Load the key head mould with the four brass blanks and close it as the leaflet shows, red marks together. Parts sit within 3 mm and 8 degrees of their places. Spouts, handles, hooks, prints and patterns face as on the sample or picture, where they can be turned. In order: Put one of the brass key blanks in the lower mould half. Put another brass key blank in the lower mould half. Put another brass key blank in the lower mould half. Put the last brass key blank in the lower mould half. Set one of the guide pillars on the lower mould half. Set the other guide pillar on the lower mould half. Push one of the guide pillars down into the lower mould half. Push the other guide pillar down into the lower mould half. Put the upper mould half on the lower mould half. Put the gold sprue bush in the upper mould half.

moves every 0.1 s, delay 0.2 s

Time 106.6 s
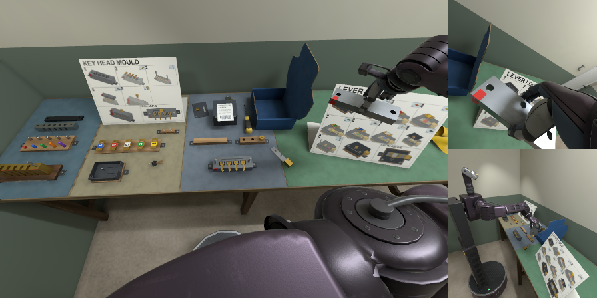C558 R602587344500600500561500579049t512512605i520573606m505573606r491536547l482535543e610535261 E479558

B516534474
B514529477
B511523482
B507516487
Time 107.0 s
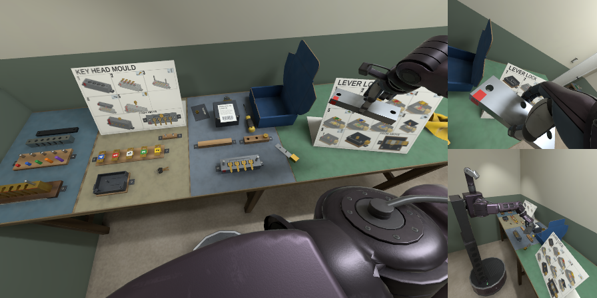C558 R602587344500600500561500579048t512512605i520573605m506573606r491536547l482535543e610535261 E479558

B504510493
hold
hold
hold
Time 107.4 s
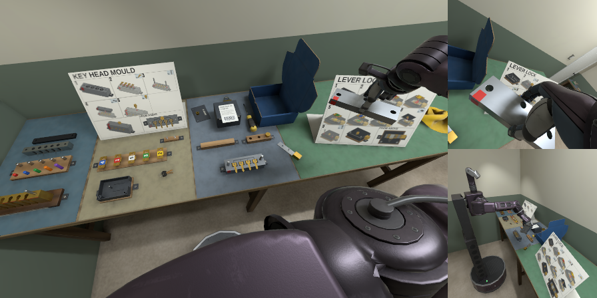C558 R602587344500600500561500579048t512512605i520573605m506573606r491536547l482535543e610535261 E479558

hold
hold
R487501499500497500500
R478510500500494501500
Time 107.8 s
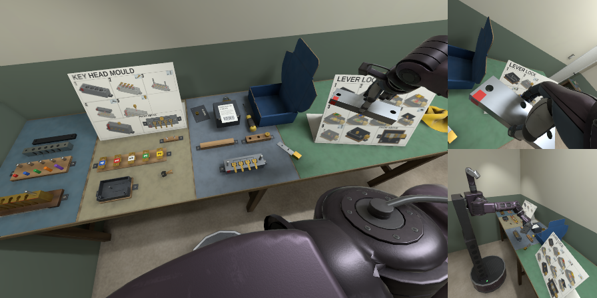C558 R601587344500600500561500579048t512512605i520573605m506573606r491536547l482535543e609535261 E479558

R466520501499490501500
R460523502499488501500t505537487m499480495
R454526502499486502500
R454528502499486502500
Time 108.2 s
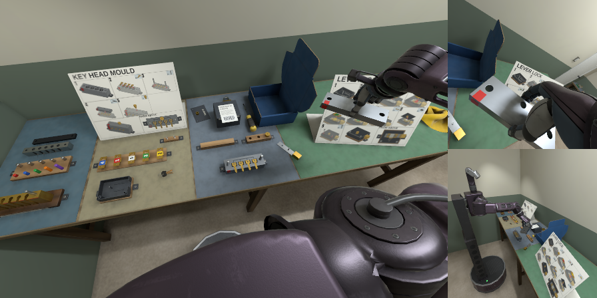C558 R595592345499600499556501583048t512512605i519573605m506573606r491536547l482535543e609536263 E479558

R453529502500486502500
R454528502500486502500
R454528502499486502500
R454527502499486502500
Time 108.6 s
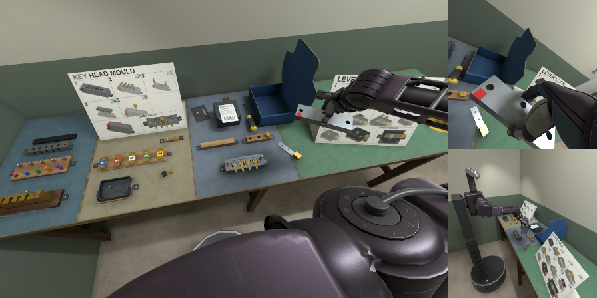C558 R578604346497600497539504592048t513512605i519573605m506573606r491536547l482535543e608541271 E479558

R454528501499486501500
R453528502500486502500
R454528501499486502500
R454528502499485502500
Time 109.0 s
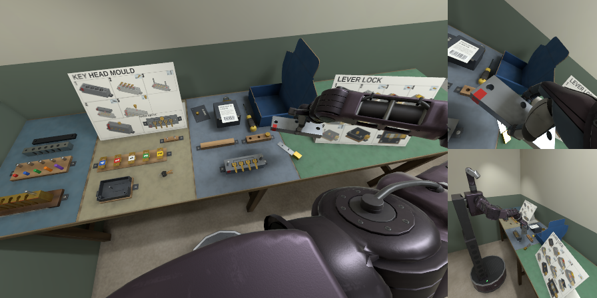C558 R561617347496600495522506597048t513512605i519573605m506573606r491536547l482535543e605549282 E479558

R455527502499486501500
R454527502500486502500
R456526501500487502500
R460523501500488502500e479521520
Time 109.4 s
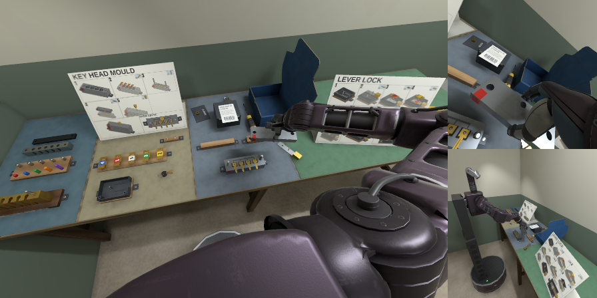C558 R544629348495600492503508600048t513512605i519573605m506573606r491536547l482535543e599559293 E479558

R467518500500490502500e480517517
R474513500500492501500e485513512
R485505499500495501500e490508507
R494499499e497502502
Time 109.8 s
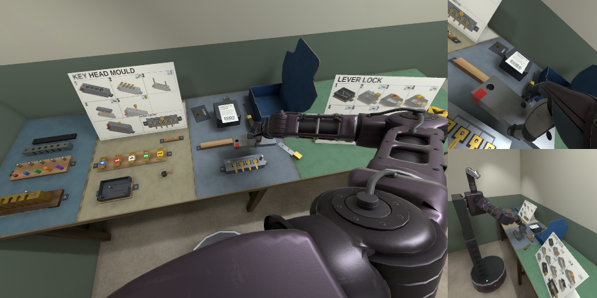C558 R529641349494599491486508599048t513512605i519573605m506573606r491536547l482535543e591569301 E479558

R499494499e500498500
Rt502537487i499480498e501497500
hold
hold
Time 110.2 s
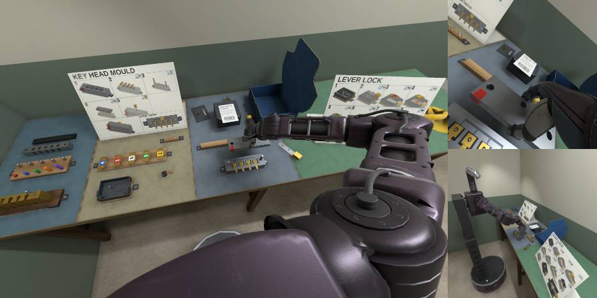C558 R525643349494599490482509598048t513512605i519573605m506573606r491536547l482535543e589571303 E479558

hold
R500495498
hold
R499495493
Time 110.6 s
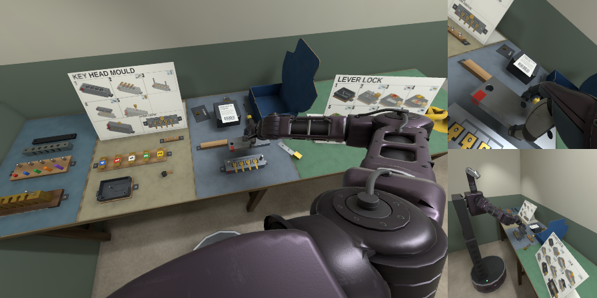C558 R525643349493599490482509598048t512512605i520573605m506573606r491536547l482535543e589571303 E479558

R497496484
R495497475
R493497470501499500500
R493497469
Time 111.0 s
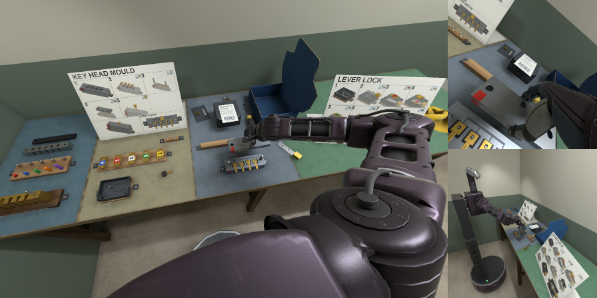C558 R525643347493599490482509598048t512513605i520573606m506573606r491536547l482535543e589571302 E479558

R494496470
R495498476
R497501486
R498504494
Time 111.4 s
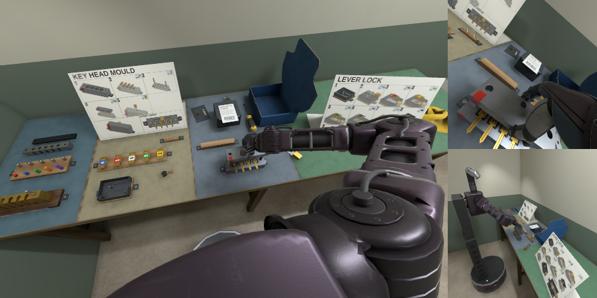C558 R523644337494599491481508598048t512512605i520573606m506573606r491536547l482535543e590572300 E479558

R499504498
R499503498
R499504499t505537487
R499506499
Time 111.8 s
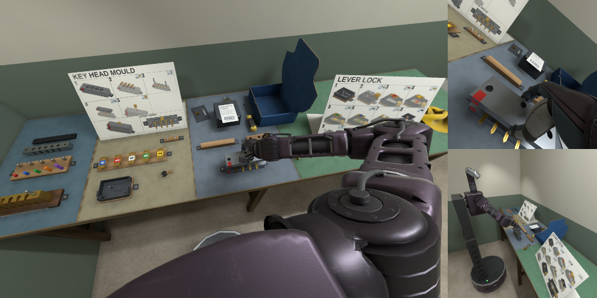C558 R522647333493599491481508598048t512512605i520573606m506573606r491536547l482535543e590574300 E479558

R499507499
R500508499
R499507499
R499506499
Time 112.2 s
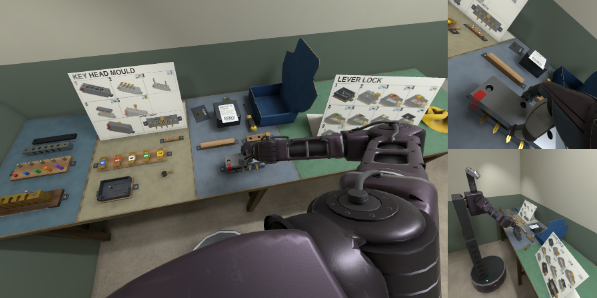C558 R522650334494599491481508598048t513512605i520573606m506573606r491536547l482535543e589576300 E479558

R499504499
R499502499
hold
hold
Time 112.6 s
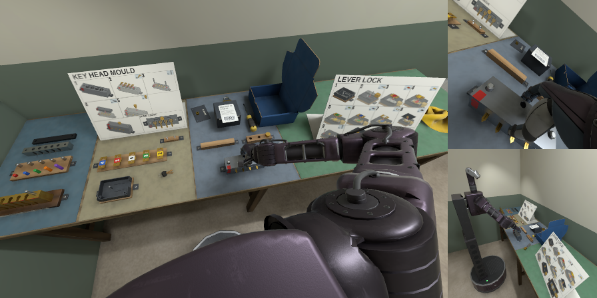C558 R522655334494599491481508598048t513512605i520573606m506573606r491536547l482535543e588578300 E479558

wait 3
R500499499t502520496i499490500m499489499
Rt499500500i500499500m500499500
R500498499t500498500i500502500m500502500
R500498499500500500500t500496500i500504500m500504500
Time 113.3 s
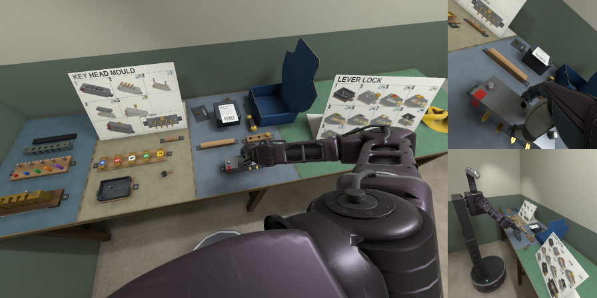C558 R522656334493599491481508598049t513512605i520573606m506573606r491536547l482535543e588579300 E479558

R500498499t500486499i500510500m500510500r500500501l500500501
R500497499t500485499i500510500m500511500r500498505l500500503
R499492499t500491499i500504499m500504499r500499504l500499503
R500486500t500508500i500494500m500494499r500499507l501498506
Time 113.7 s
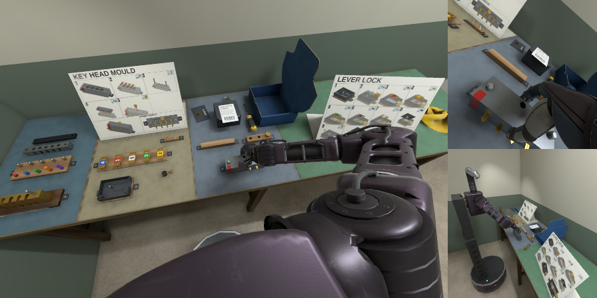C558 R522655334493599491481508598060t513507605i520579606m506578606r491536547l481535543e588579300 E479558

R502478503500499500500t500514500i500489499m500490499
R507474508501497499500t500514501i500489500m500488500
R517481522502494498500t500512500i500489500m500488500
R526492535504492498500t500505500i500488500m500488500
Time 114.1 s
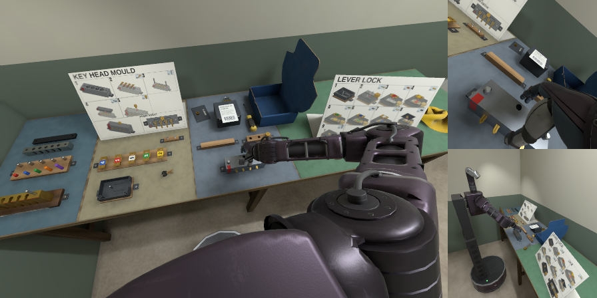C558 R522650335493599491481508598061t512505604i520578606m506578605r491534554l482533549e590576300 E479558

R533499544505491498500t500504500i500489500m500490500e507483499
R534502545505490498500t500503500i500495500m500495500
R534504545504490497500i500497500m500497500
R533507543504491497500i500498500m500498500
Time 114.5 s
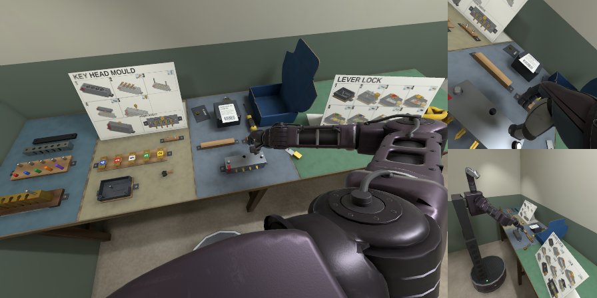C558 R531646346496600494472504596037t513515605i520564605m506564605r491534555l482533550e593569299 E479558

R531512541503492498500t501513497i499492498m499492498r500500499l500500499
R529516537502493499500t501507499i500496499m500497499r501500500l501500500
R523516529t500499500i500502500m500501500
R516513521502497500500r500500501l500500501
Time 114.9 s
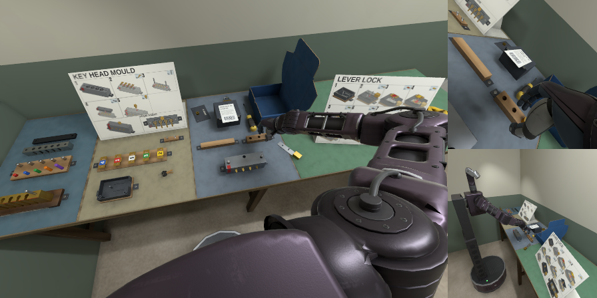C558 R544649363500600499460501592028t513519604i520559605m505560605r491534555l482533550e592567301 E479558

R508507510
R503502503
hold
hold
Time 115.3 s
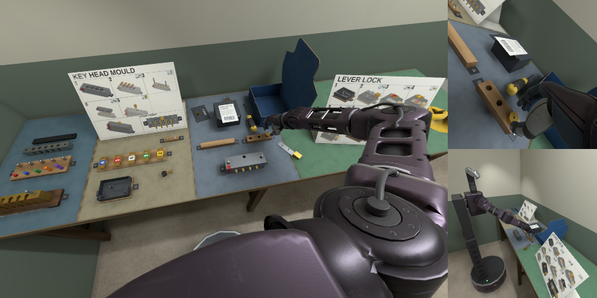C558 R551654372499600500456499590029t513519604i520561605m505560605r492534555l482533550e588569305 E479558

hold
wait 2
R499499498
hold
hold
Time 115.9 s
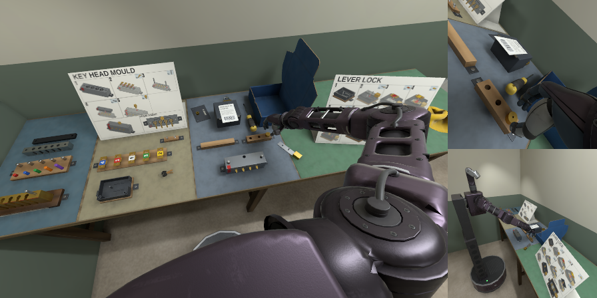C558 R551654372499600500456499590030t512518604i520561605m505560605r492534556l482533550e587569306 E479558

hold
R499508499t500503500i500499500m500499500
R499515499500501499500t501510498i500496499m500496499r500500499l501500498
R499517499t500504500i500499500m500499500r500499500l501500499
R499513499t501510498i500495499m500495499r500500498l500500498
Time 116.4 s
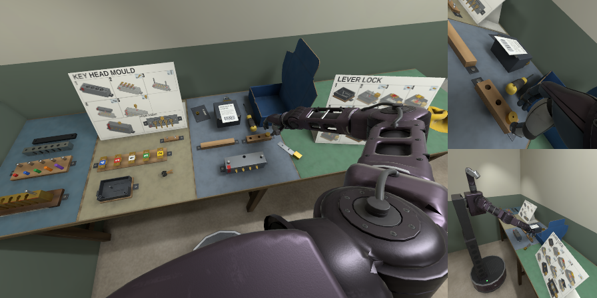C558 R552654372500600501456499590030t513519604i520561605m505560605r492534556l482533550e587569306 E479558

R500507499t500495501i500500501m500501501r500500501l500500501
R499503498
Rt499493501r500500501
Rt499503500i500495500m500495500
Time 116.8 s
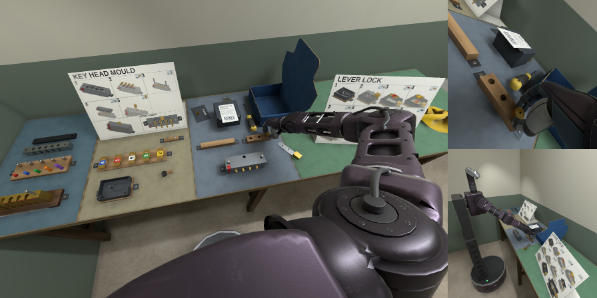C558 R552660372500600500457500590019t513526603i520557605m505557604r492534554l482533549e585572306 E479558

Rm500495500
R499499499t500505500i500494500m500495500
Rt500504500i500494500m500499500
Rt501502499i500498499m500498499
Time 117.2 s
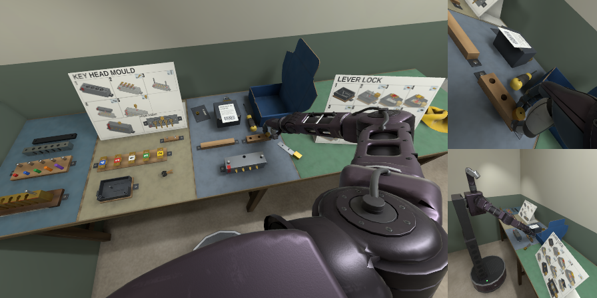C558 R552660372500600500457500590019t512523604i520555605m506555605r492534556l482533550e585573306 E479558

Rt501510497i499495498m500494498r500500498l500500498
Rt502516494i499492496m499491496
Rt501513496i499493498m499493497r500500497l501500498
Rt501513496i499493498l501501498
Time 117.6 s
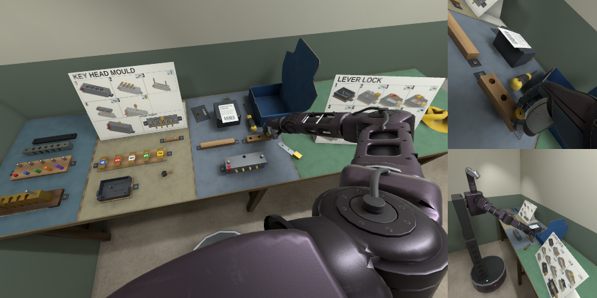C558 R552660372500600500457500590016t513525604i520553605m506554605r492534555l482533550e585573306 E479558

Rt501513496m500493498r500500498
Ri499492498r500500498l500500498
Rt501514496r500500498l500500498
Rm500493497r500500498
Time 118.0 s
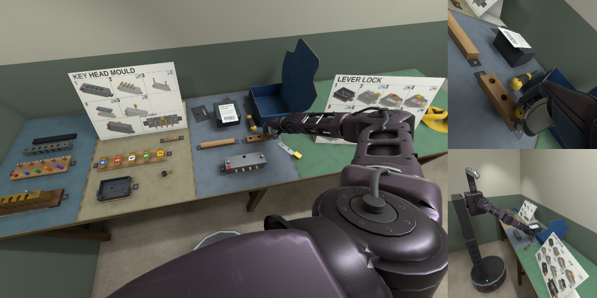C558 R552660372500600500457500590015t513526604i520553605m505553605r492534552l482534547e585573306 E479558

Rt501515495i498492497r500500498l500500498
R499495499m500492497r500500498
R499488499t502516495i498491497r500501498l500501498
R499479498m500492496
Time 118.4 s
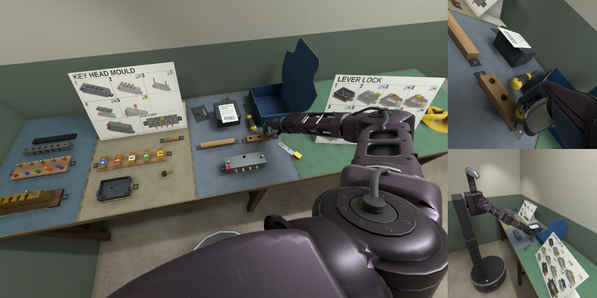C558 R552660372500600500457500590014t512526604i520552605m505553605r492534550l482534545e585573306 E479558

R499472498t502517494r500501499e510482497
R493469492t502518494m499491496r500501499l500501499
R483468482499500500500t502519493i498490497
R472475469
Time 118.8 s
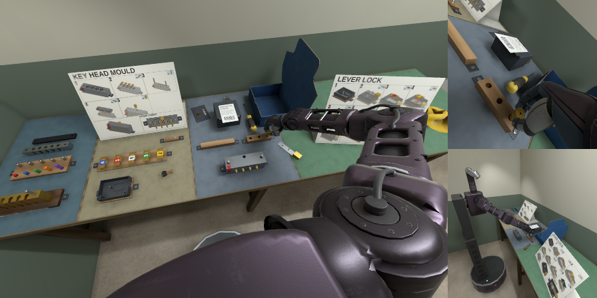C558 R552654372500600500457500590014t512526604i520552605m506553605r492535548l482535543e588569305 E479558

R463485460r499501499
R459495455
R457499454
R458500455
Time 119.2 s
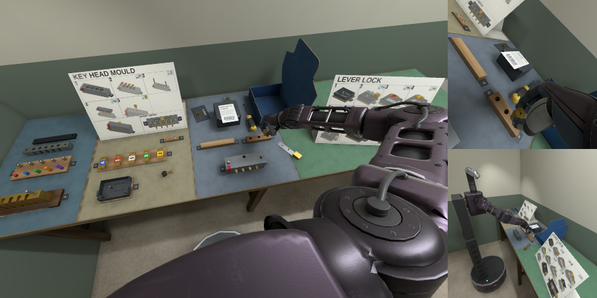C558 R543645363501600500457500590014t512527604i520553605m505553605r492535547l482535543e593565301 E479558

R459500456
R465502463
R474505473
R486506485
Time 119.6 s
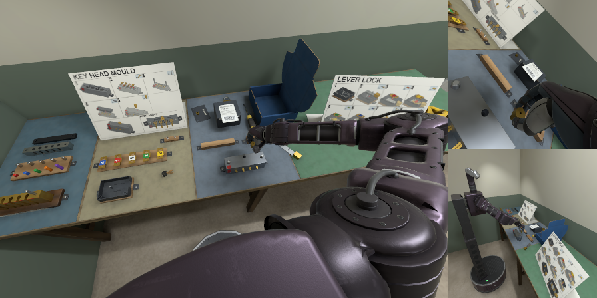C558 R527644346501600500457500590014t512527604i520553606m505553605r491536547l481535543e592569300 E479558

R493505493
hold
hold
hold
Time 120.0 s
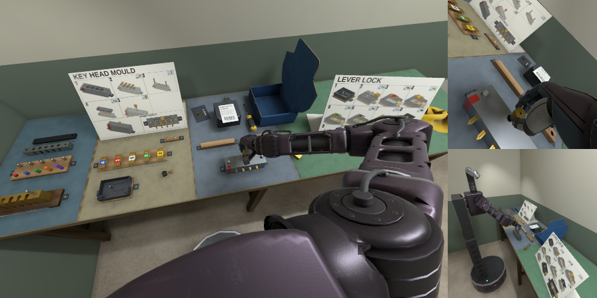C558 R521646338500600500457500590014t512527604i520553606m505553605r491536547l481535543e590573301 E479558

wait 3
R500499500
Re500496502
hold
R499500500
hold
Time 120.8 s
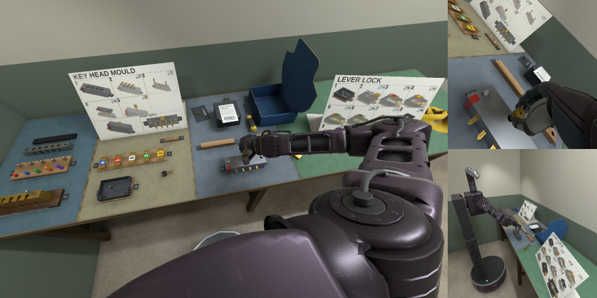C558 R521646339500600500457501590014t512527604i520553606m505553605r491536547l481535543e590573302 E479558

hold
R499502499501500501500
R499504499501500502500
R499505499
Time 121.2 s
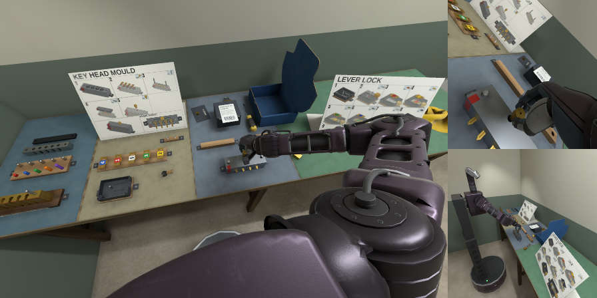C558 R521647339500600500457500590014t512527604i520553606m505553605r491536547l481535543e589572302 E479558

R499506499
R499507499501500500500
R499509499
R499509499
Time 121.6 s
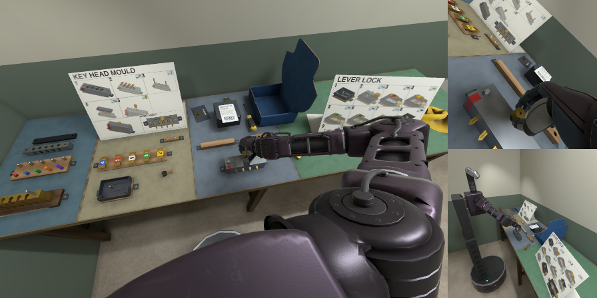C558 R520649339498600500457499590014t512527604i520553606m505553605r491536547l481535543e589573302 E479558

R500508500
Rt501518494i498489496
hold
hold
